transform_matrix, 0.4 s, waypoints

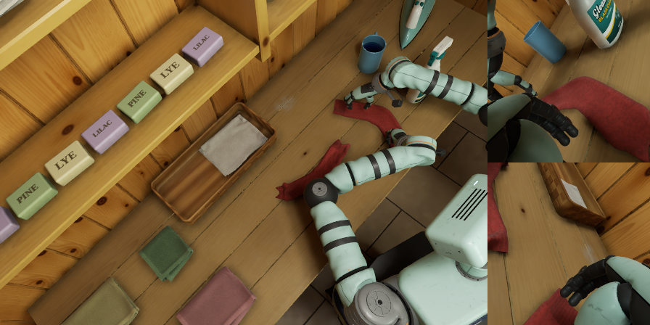R 643 -133 917, -1 0 -100, 58 82 -1, 36, tips 13 15 104, 18 64 105, 3 64 105. L 458 -143 918, -1 1 -100, -96 27 1, 31, tips 13 -18 104, 18 -61 105, 3 -61 105. Base. Camera 158 410 2059, 40 -9 -91, -46 -88 -12
right matrix: -0.816 0.578 -0.014 0.643 0.579 0.816 -0.002 -0.133 0.010 -0.010 -1.000 0.917; gripper: 0.036; thumb: 0.013 0.015 0.104; index: 0.018 0.064 0.105; middle: 0.003 0.064 0.105
left matrix: -0.266 -0.964 -0.005 0.458 -0.964 0.266 0.008 -0.143 -0.006 0.007 -1.000 0.918; gripper: 0.031; thumb: 0.013 -0.018 0.104; index: 0.018 -0.061 0.105; middle: 0.003 -0.061 0.105
base: 0.000 0.000 0.000

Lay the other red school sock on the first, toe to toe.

right matrix: -0.727 0.686 -0.006 0.706 0.686 0.727 -0.005 -0.109 0.001 -0.008 -1.000 0.885; index: 0.018 0.063 0.105
left matrix: -0.333 -0.943 -0.003 0.465 -0.943 0.333 -0.005 -0.196 0.005 0.001 -1.000 0.886; thumb: 0.013 -0.017 0.104
base: 0.000 0.000 -0.001
